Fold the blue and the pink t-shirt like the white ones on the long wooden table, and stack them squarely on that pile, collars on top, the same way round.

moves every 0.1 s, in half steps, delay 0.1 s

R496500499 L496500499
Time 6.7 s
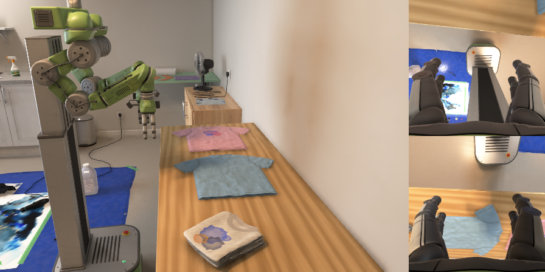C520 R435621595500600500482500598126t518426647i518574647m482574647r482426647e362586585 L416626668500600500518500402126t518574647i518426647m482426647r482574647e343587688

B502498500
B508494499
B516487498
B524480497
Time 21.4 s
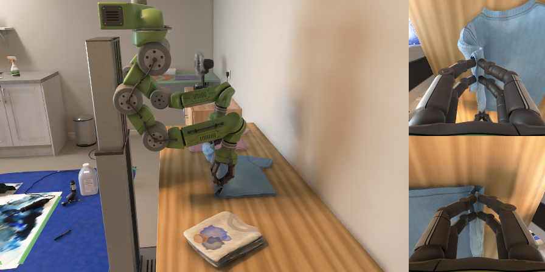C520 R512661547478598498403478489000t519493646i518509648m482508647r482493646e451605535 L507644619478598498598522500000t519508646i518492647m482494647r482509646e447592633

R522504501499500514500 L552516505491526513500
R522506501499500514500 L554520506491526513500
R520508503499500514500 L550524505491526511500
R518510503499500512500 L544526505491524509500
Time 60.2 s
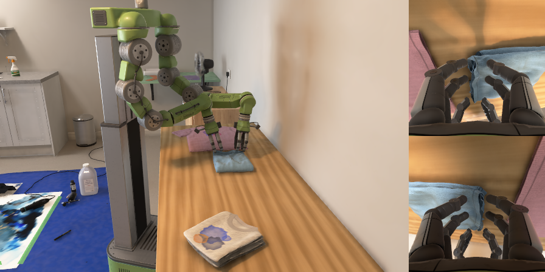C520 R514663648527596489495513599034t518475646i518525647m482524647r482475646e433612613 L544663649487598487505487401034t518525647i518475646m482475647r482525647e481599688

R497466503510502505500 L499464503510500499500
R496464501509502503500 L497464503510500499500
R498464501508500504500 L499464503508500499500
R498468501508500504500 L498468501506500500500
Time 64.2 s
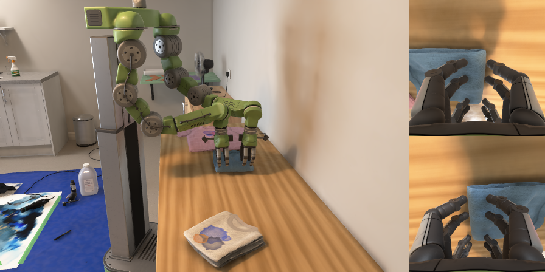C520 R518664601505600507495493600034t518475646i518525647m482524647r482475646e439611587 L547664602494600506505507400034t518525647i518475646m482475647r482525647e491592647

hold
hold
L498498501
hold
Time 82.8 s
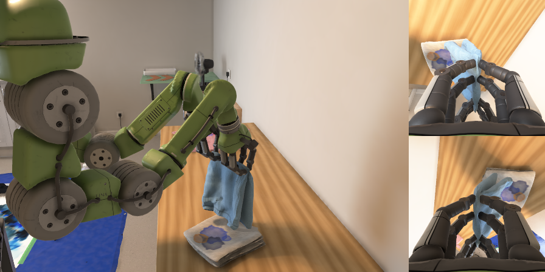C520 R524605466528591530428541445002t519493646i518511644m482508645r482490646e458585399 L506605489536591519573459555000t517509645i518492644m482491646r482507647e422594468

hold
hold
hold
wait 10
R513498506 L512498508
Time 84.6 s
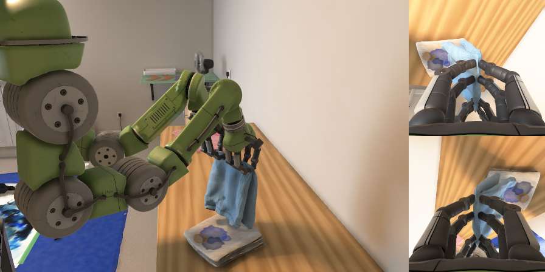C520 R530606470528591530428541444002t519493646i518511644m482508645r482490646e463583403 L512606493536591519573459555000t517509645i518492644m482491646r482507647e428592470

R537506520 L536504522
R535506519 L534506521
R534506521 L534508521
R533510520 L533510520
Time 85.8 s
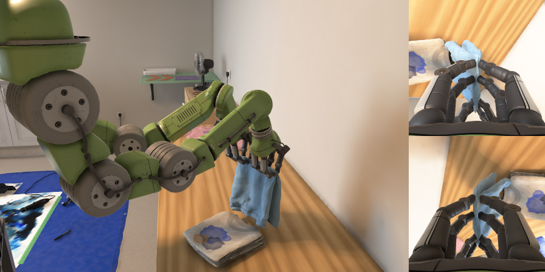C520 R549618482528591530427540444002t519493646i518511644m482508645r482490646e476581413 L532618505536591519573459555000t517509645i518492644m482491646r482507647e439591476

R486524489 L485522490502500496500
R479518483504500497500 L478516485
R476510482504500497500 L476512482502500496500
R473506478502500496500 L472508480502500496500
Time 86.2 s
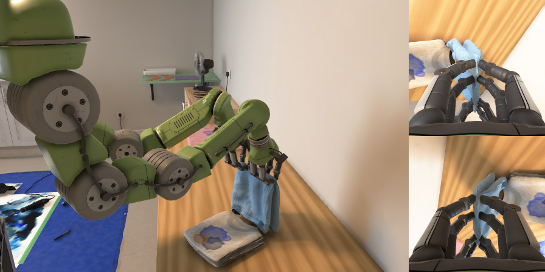C520 R546622480529590531428543445002t519493646i518511644m482508645r482490646e472586410 L529622503538590520572458555000t517509645i518492644m482491646r482507647e435595474

R469504476502500496500 L469506476504500495500
R466504475503500495500 L466502475
R462502473 L462502473504500497500
R464502474504498497500 L464502474503500495500
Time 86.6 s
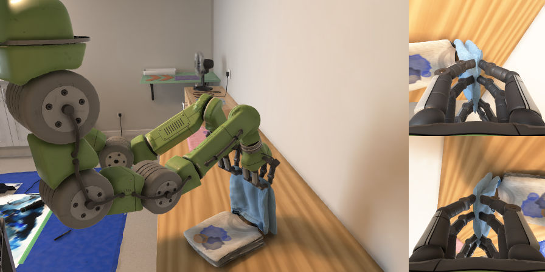C520 R540623475533589533429546446002t519493646i518511644m482508645r482490646e465591404 L523623499540589522571455554000t517509645i518492644m482491646r482507647e427600470

R467504475504498495500 L467504475503500495500
R471508477504500495500 L470508479503500495500
R474508481503500495500 L472508480504500497500
R476510482502500496500 L476510482504500497500
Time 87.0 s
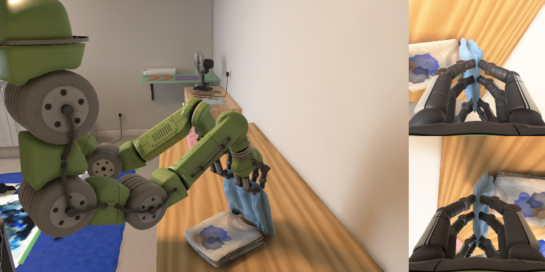C520 R534624471535587535431549447002t519492646i518511644m482508645r482490646e458595398 L516624494544587524569451553000t517509645i518492644m482491646r482507647e420604468

R477510482502500496500 L477508482504500495500
R479508483504500497500 L478510485
R481506484504500497500 L480508486502500496500
R487504489502500496500 L486504491
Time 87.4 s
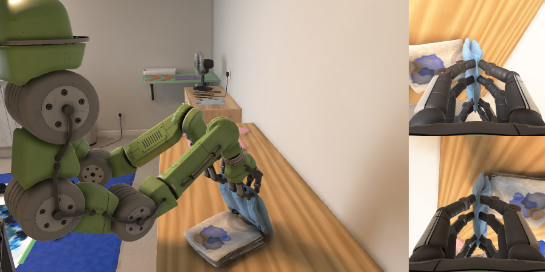C520 R530626467537585537432552449002t519492646i518511644m482508645r482490646e453598393 L512626491546585526568448551000t517509645i518492644m482491646r482507647e414606466

hold
hold
hold
hold
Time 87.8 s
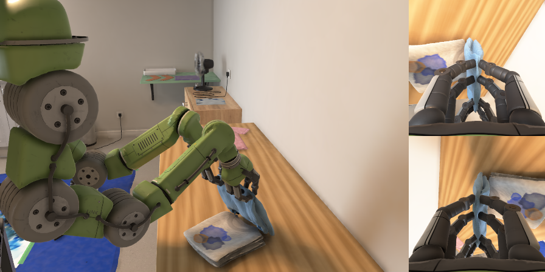C520 R529627467538584537433553449002t519492646i518511644m482508645r482490646e452599393 L511627490546585526568447551000t517509645i518492644m482491646r482507647e413607466

hold
R496498498
hold
R495500497 L495500497
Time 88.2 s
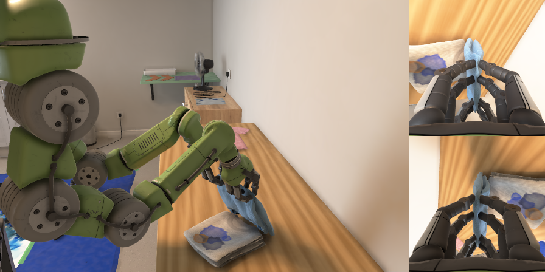C520 R529627467538584537433553449002t519492646i518511644m482508645r482490646e452599393 L511627490546585526568447551000t517509645i518492644m482491646r482507647e413607466

R490504493501500498500 L490504493501500498500
R484508488504500497500 L484508488504500497500
R478510485504498497500 L478510485504500495500
R477512482503498495500 L476510484504500495500
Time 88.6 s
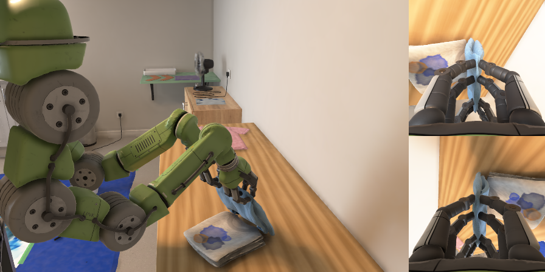C520 R526628465539583539433555450002t519492646i518511644m482508645r482490646e449600389 L509628488548584527567445550000t517509645i518492644m482491646r482507647e409608465

R477512482503500495500 L476514482503498495500
R477514482504500495500 L476516482503500495500
R476516482504500495500 L476518482504500495500
R474520481504500495500 L475520483504500495500
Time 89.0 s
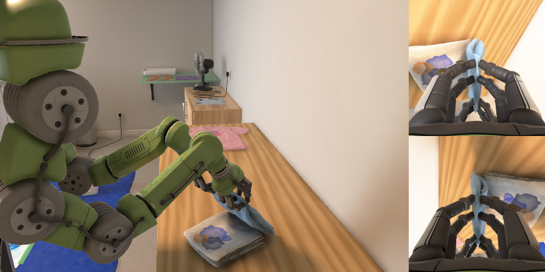C520 R522631461542581541435558451002t519492646i518511644m482508645r482490646e443603384 L504632484550581530565442549000t517509645i518492644m482491646r482507647e401611463

R474520481503500493500 L474520481503500493500
R474522481503500493500 L474520481503500493500
R472524480505500494500 L472522480505500494500
R472524480505500494500 L474524481505500494500
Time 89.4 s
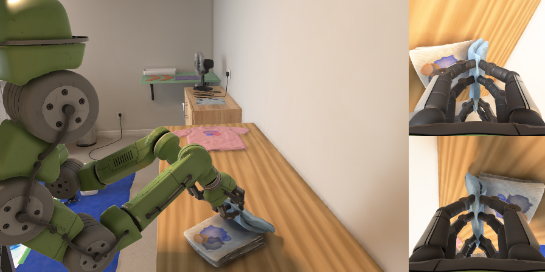C520 R517636457546578543438563453002t519492646i518510644m482508645r482490646e435605377 L499636481554578532562438547000t517509645i518492644m482491646r482507647e393613463

R475526479505500494500 L474528481505500494500
R474528481505500494500 L474528481505500494500
R474530481505500494500 L474530481505500494500
R476530482505498494500 L476528482503500493500
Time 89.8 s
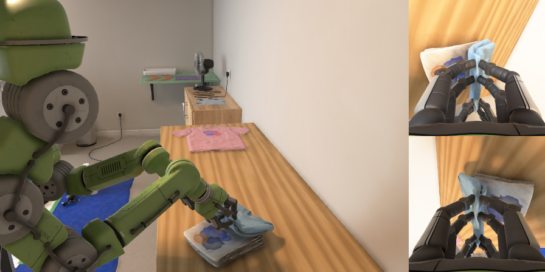C520 R512642454549574546441567455002t519492646i518510644m482508645r482490646e428607369 L494642477557574535559433545000t517509645i518492644m482491646r482507647e384614463

R477528482505498494500 L476528484503500493500
R477530482505500494500 L476530484505500494500
R478530485505500494500 L478532485505500494500
R480532486505500494500r500528484 L480532486505500494500
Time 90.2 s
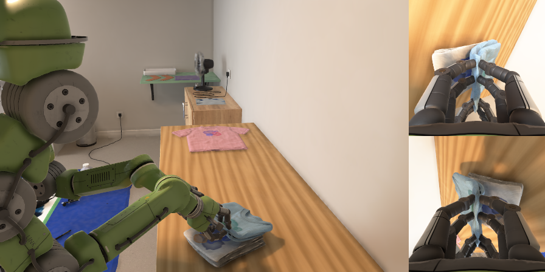C520 R507648450552570549444571458002t519492646i518510644m482508645r482490646e423607363 L490648474560570537556429542000t517509645i518492644m482491646r482507647e377614465

R482530487504500491500 L482530487503500493500
R484530488503500493500i500477488 L484530488503500493500
R486528489505500494500 L483530490505500494500
R486528489505500494500 L485528490505500494500
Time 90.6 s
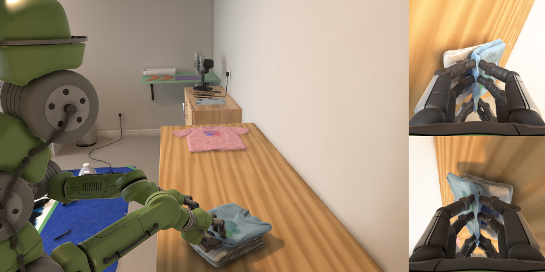C520 R504654448555566551447575460002t519492646i518510644m482508645r482490646e419607358 L487654471564566540553425540000t517509645i518492644m482491646r482507647e373615467

R487528489505500494500 L486528491505500494500
R489526490504500495500 L488526492503500495500
R490524493504500495500 L490524493503500495500
R492520494 L492518494
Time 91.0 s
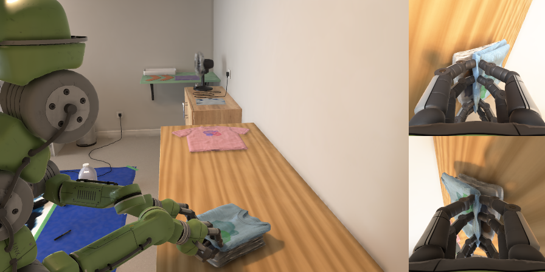C520 R502660446558562553450578463002t519492646i518510644m482508645r482490646e417608355 L484660469566562542550422538000t517509645i518492644m482491646r482507647e370615469

L495510496
R496502498 L498504499501502498500
hold
hold
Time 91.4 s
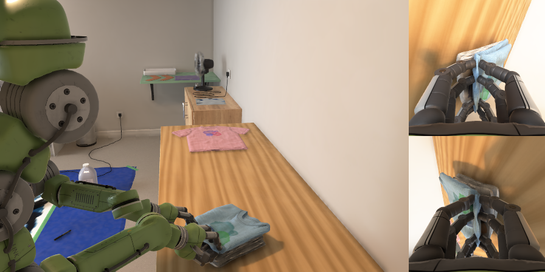C520 R501661446558562553451579463002t519492646i518510644m482508645r482490646e417608354 L484661469567561542549421537000t517509645i518492644m482491646r482507647e370615469

R500500500
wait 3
R496502498 L496502498
R495504497 L493502497
R492504494 L491504496
R492504494 L493502497
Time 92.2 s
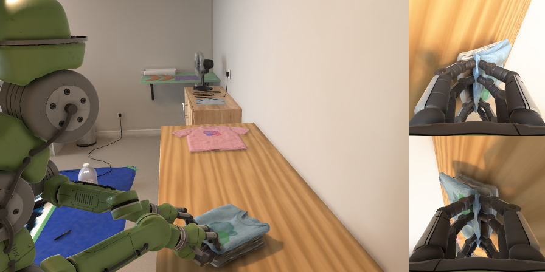C520 R501661446558562553451579463002t519492646i518510644m482508645r482490646e416607354 L483661469567561542549421537000t517509645i518492644m482491646r482507647e369615470

L495502497
R496502498
hold
R498502499
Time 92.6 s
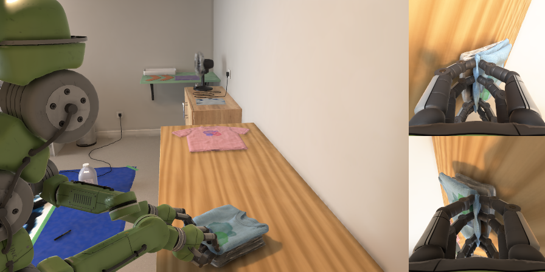C520 R500662445558562553451579463002t519492646i518510644m482508645r482490646e416607353 L482662468567561542549421537000t517509645i518492644m482491646r482507647e369615470

Ri500478489r500527485 Lt501484492i500522489
R498500499t499512493i500486493m500484491r500518490 L498498499t501491495i500513493m500518490r500480488
R496498498t499496498i500502500m500502499r500500497 L496498498t501505500i500496500m500499498r500501497
R496496498t499485500i500513502m500515501r500487500 L496496498t501515502i500484503m500486501r500516500
R498494499501500498500t499484501i500516503m500518502r500485501 L496496498t501516502i500482503m500483502r500518500
R498494499t500486501i500517503m500517502r500485502 L496494498t500513502i500482503m500483502r500518501
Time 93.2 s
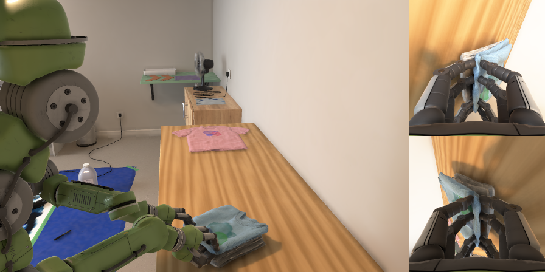C520 R500661445558562553451579463015t518483646i518514644m482515645r482484645e416607352 L482661468567561542549421537015t518518646i518487644m482485645r482515646e369614470

R496498498t500495500i500515503m500509501r500493501 Lt500505500i500484502m500487501r500508500
R498496499i500508501r500499500 L498498499t500501500i500486502r500502500
Rt500501500i500499500m500499500 Lt500499500i500497501m500493501
R500494500m500498500 L501494498t500499500i500504500m500499500r500498500
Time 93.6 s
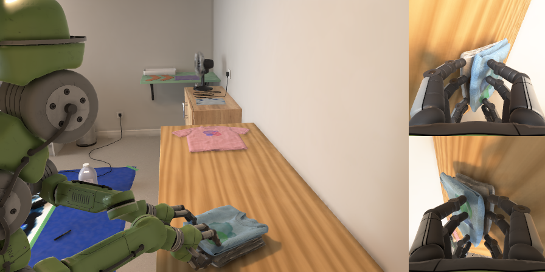C520 R499660444559561553451579463038t518475646i518529647m482527647r482475647e416607352 L481661468567561541549421537041t519526647i518469647m482470647r482526647e368614471

R496496498i500496500 L498494499m500504500r500499500
Lm500505500
hold
Li500501500
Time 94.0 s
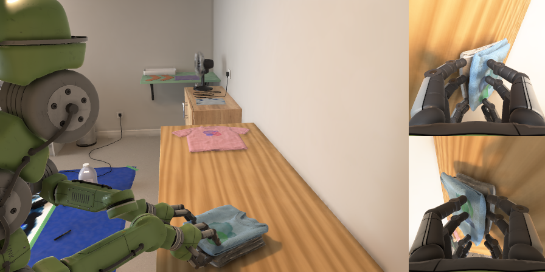C520 R499660444559561553451579463034t518475646i518525647m482525647r482475646e415606351 L481660467567561542549421537035t519525647i518474647m482473647r482525647e368614471

Lm500501500
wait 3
L500500500
hold
hold
R493498497 L495498493
R486498493 L490498489
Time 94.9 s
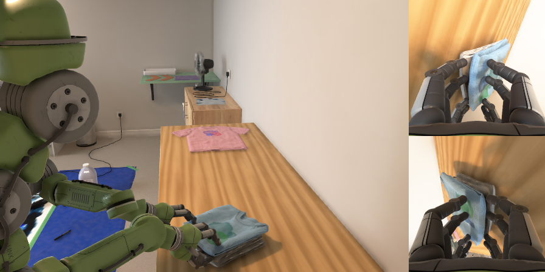C520 R499660444559561553451579463034t518475646i518525647m482525647r482475646e415606351 L481660467567561542549421537035t519525647i518475647m482475647r482525647e368614471

R481498489 L485498484
R481496489 L485496486
R482494487 L482494487
R485492484499500502500 L480494490499498502500
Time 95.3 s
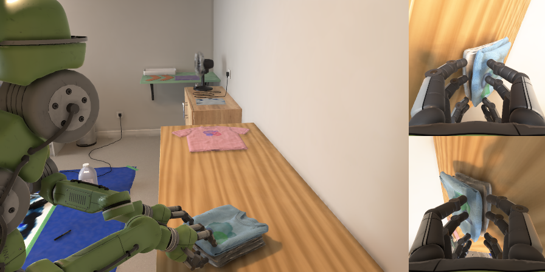C520 R495659442559561553451579463034t518475646i518525647m482525647r482475646e414605347 L478659464567561542549421537035t519525647i518475647m482475647r482525647e367614473

R492488480496500505500 L476490495497500505500
R497484479494500508500 L474484499493500510500
R500476478490500511500 L471478504491500514500
R500472473489500513500e479494512 L472470508489500513500
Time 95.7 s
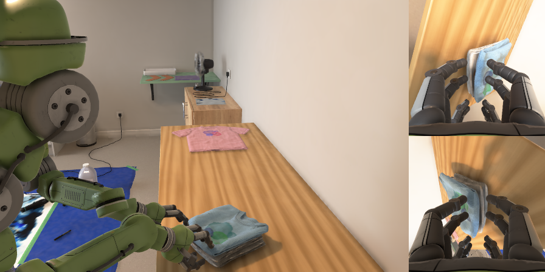C520 R493657438556565551448576461034t518475646i518525647m482525647r482475646e411602347 L473657463564566540552425540034t519525647i518475647m482475647r482525647e365612475

R503466470489500514500e479502516 L473466514489500513500
R503466470489500514500e485506522 L477466516490500515500
R508464475486502515500e500512529 L483466521490500520500
R510466478482506518500 L485466526490500522500
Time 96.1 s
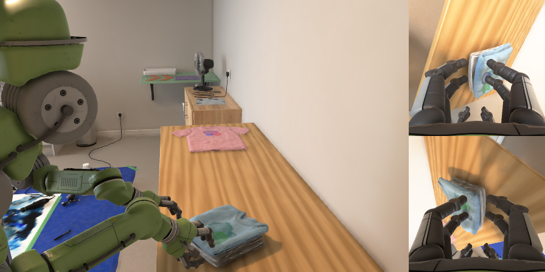C520 R493650431549574546441567455034t518475646i518525647m482525647r482475646e407603351 L468650466557575534560434545034t519525647i518475647m482475647r482525647e361610473

R516466481482508518500 L486466533490500522500
R518466482482508518500 L486466538490502522500
R519468483482508518500 L489468541490502522500
R520468485483506516500 L488468543490502522500
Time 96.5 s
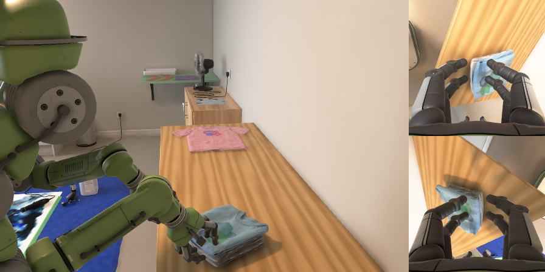C520 R497643427540586532430551450034t518475646i518525647m482525647r482475646e413604359 L464643474544586526571449549034t519525647i518475647m482475647r482525647e363609465

R522468486484506515500 L489468546490502520500
R521470488484506515500 L489470546493502519500
R520472490487506514500 L491474542494502517500
R517476493489504513500 L493478537494500513500
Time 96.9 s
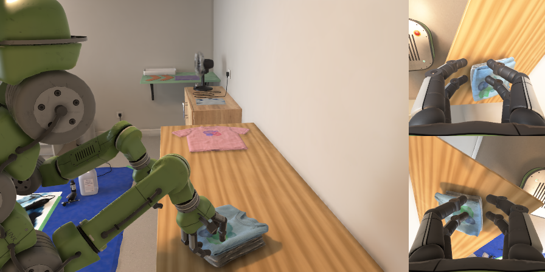C520 R501637424532592522423538449034t518475646i518525647m482525647r482475646e422604367 L462637483532593520577462551034t519525647i518475647m482475647r482525647e371608460

R511484496 L495486524497500507500
R503494499 L497494510
hold
L498498499
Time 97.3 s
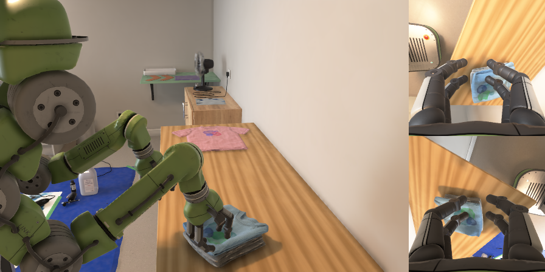C520 R502635423528594519422534449034t518475646i518525647m482525647r482475646e425603369 L461635486529594518579466552034t519525647i518475647m482475647r482525647e374607460

R502500501498500499500 L502498501
R522504509496500503500 L515502510498498504500
R544508519496498505500 L533506520497498507500
R559510526495498506500 L544510528497498507500
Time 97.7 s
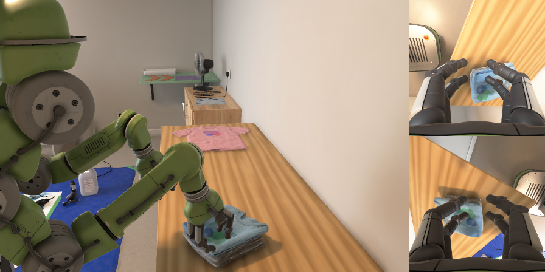C520 R505636424528594518421533448034t518475646i518525647m482525647r482475646e430603373 L463635487528594518579467552034t519525647i518475647m482475647r482525647e379607461

R565512527494496508500 L549512532495498506500
R564514529496496509500 L549514532494496508500
R563514530496496509500 L548516530494496508500
R561516529494496508500 L546518529494496508500
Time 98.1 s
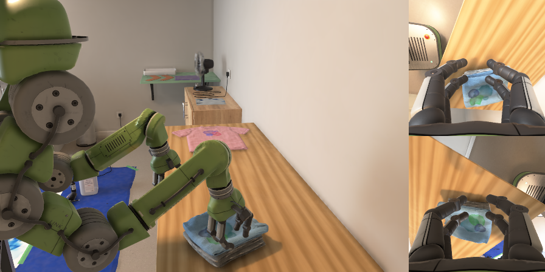C520 R518639430521597515421526445034t518475646i518525647m482525647r482475646e445602383 L473639494521597514579474555034t519525647i518475647m482475647r482525647e393607464

R561518529494496508500 L547518531494496508500
R556522531494496508500 L547520531493496510500
R551524531494496508500 L546522529493496510500
R548528530494498508500 L544526528494496508500
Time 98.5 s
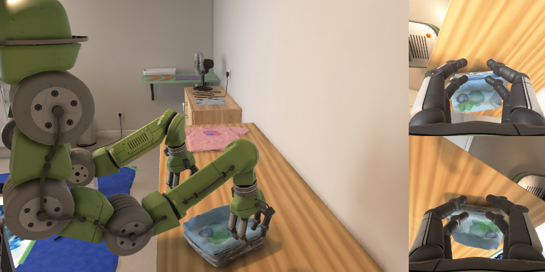C520 R531643437514599510421517441034t518475646i518525647m482525647r482475646e460599392 L483643500514599510579483559034t519525647i518475647m482475647r482525647e407605470

R545530531494498508500 L542532527494498508500
R541536531494500508500 L541538526494500508500
R539542530495500506500 L540542528495500506500
R537546529495500506500 L538546527495500506500
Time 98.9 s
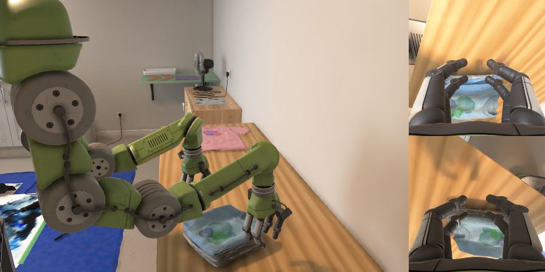C520 R540651443507600505421508440034t518475646i518525647m482525647r482475646e472595399 L492651506507600505579492560034t519525647i518475647m482475647r482525647e419603475

R533546529495500506500 L535544524495500506500
R523540526495500506500 L530538517495500506500
R513532524496500505500 L523530511495500506500
R499520520496500503500 L517520502
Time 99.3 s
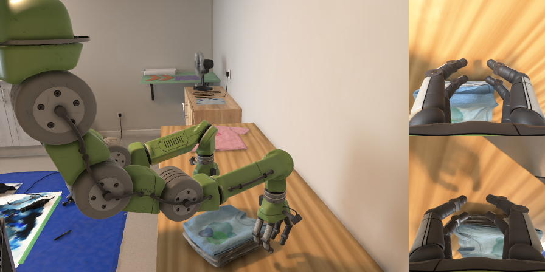C520 R547661449501600500421501439034t518475646i518525647m482525647r482475646e481590407 L500660510500600500580500560034t519525647i518475647m482475647r482525647e428600480

R490510517 L512512493
R483504516 L510506483
R482504514 L510502478
R485502513 L510500480
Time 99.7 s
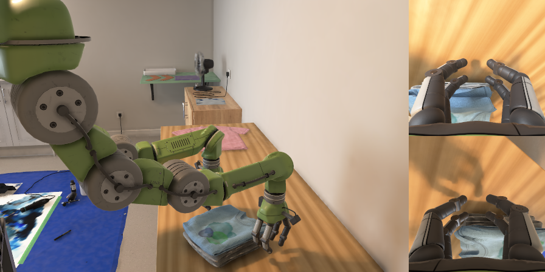C520 R545662453500600500420500439034t518475646i518525647m482525647r482475646e481590409 L503663509500600500580500560034t519525647i518475647m482475647r482525647e431600480

R488500512 L510500485
R489498513 L509500486
R488500512 L509498486
R489498510 L506498487
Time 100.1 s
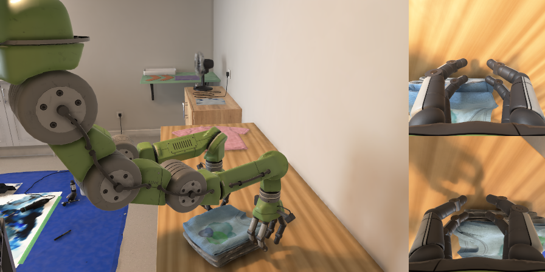C520 R543663456500600500420500439034t518475646i518525647m482525647r482475646e480590410 L505663505500600500580500560034t519525647i518475647m482475647r482525647e432599479

R489498508 L505498489
R491498509 L505498489
R491498509 L505498489
R492498507 L504498491
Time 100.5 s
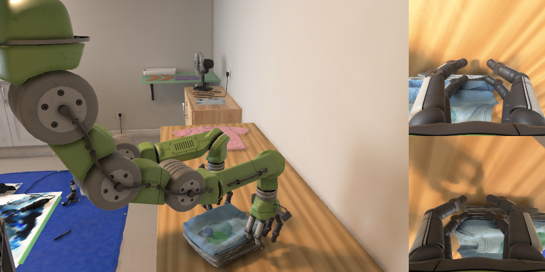C520 R541663458500600500420500439034t518475646i518525647m482525647r482475646e480590411 L507663503500600500580500560034t519525647i518475647m482475647r482525647e433599478

R493498505 L504498491
hold
Lm500501500
hold
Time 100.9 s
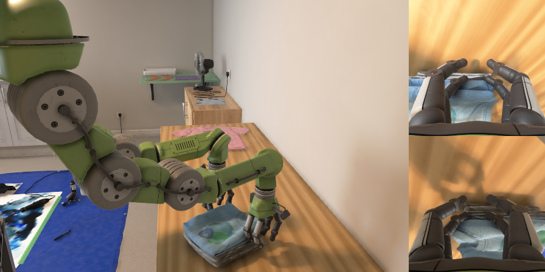C520 R540663459500600499421500439034t518475646i518525647m482525646r482475646e480590411 L507663503500600500580500560034t519525647i518475647m482475647r482525647e434599478

hold
R504498497 L496500503
R510498494 L494500513
R515498487 L490498520
R514496485 L488496521
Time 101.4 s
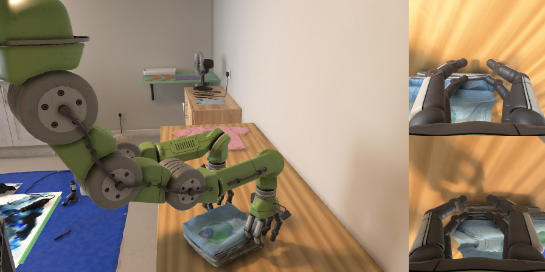C520 R542663458500600500421500439034t518475646i518525647m482525647r482475646e481590411 L507663504500600500580500560034t519525647i518475647m482475647r482525647e433599479

R512496479 L482496518
R509496476 L480496515
R505494471 L476494513
R502488468501500498500 L472490511
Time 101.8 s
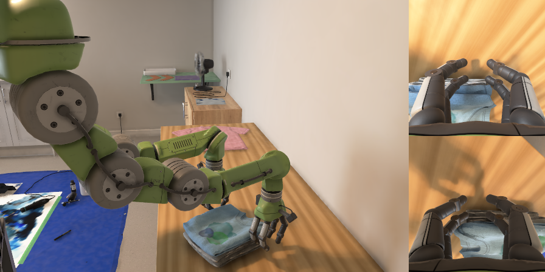C520 R545663454500600500420500439034t518475646i518525647m482525647r482475646e482590409 L504662508500600500580500560034t519525647i518475647m482476647r482525647e430600480

R499472462502500496500 L465472508501500498500
R492456456 L456456503502500496500
R485444453504500497500 L449444500504500497500
R479442452 L444442495504500497500
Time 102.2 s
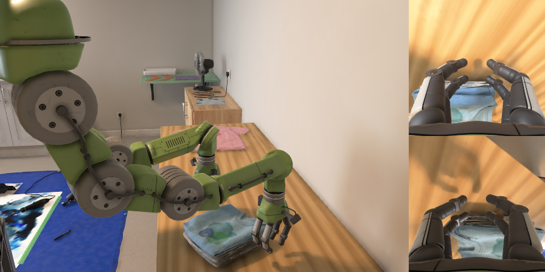C520 R544656446502600501420502439034t518475646i518525647m482525647r482475646e477593402 L496656510502600501580497560034t519525647i518475647m482476647r482525647e423602478

R472448451501504498500 L446448492503504499500
R467456453500508500500 L450456489500508500500
R458462453500510500500 L452462490499508502500
R453464455500508500500 L452464490499508502500
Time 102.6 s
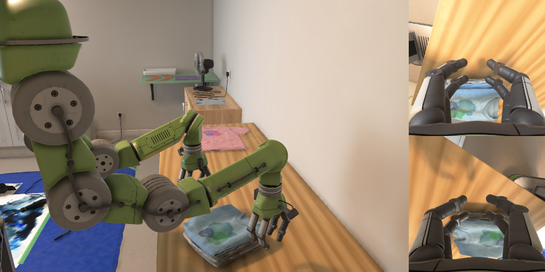C520 R539646436504600503418505442034t518475646i518525647m482525647r482475646e469594395 L486646508504600502582495558034t519525647i518475647m482476647r482525647e414602475

R443466457498508499500 L452466490500508500500
R439468457497508501500 L454468489500508500500
R436474458499508502500 L455474487500508500500
R437478461499508502500 L460476487502508501500
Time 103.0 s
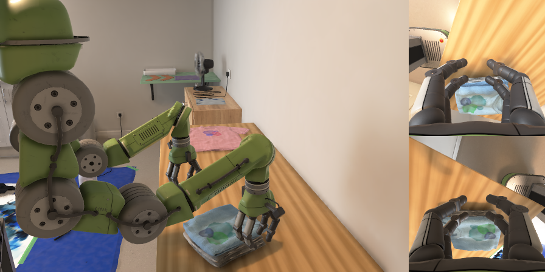C520 R527639427505600503415505447034t518475646i518525647m482525647r482475646e457595388 L476639506505600502585495553034t519525647i518475647m482476647r482525647e406600472

R439482466500506500500 L464480487502506501500
R445484471500506500500 L468484489500506500500
R467490482 L478492494
hold
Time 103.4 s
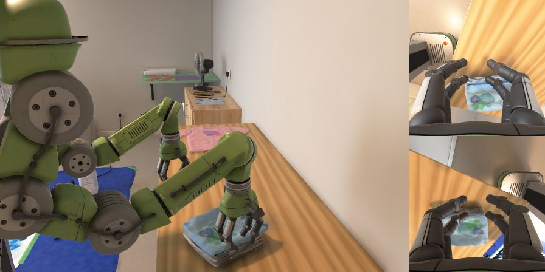C520 R515635421506600503413507451034t518475646i518525647m482525647r482475646e447596383 L469635504505600503587494549034t519525647i518475647m482476647r482525647e401599469

R498500499 L500498500
hold
hold
B501502500
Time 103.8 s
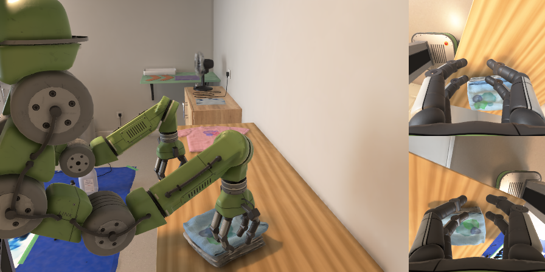C520 R515635421505600503413506451034t518475646i518525647m482525647r482475646e448595383 L469635504505600502587494549034t519525647i518475647m482476647r482525647e401599470

B502506499
B503510498
B505515496
B507519496
